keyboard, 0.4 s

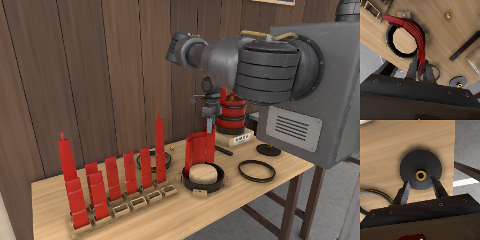R 522 554 1177, 0 100 0, 84 0 55, 54. L 141 397 954, 1 100 0, 45 0 89, 16. Base. Camera 631, 0 35 94, 100 0 0

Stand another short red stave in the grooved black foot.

L> a1 f34 x7
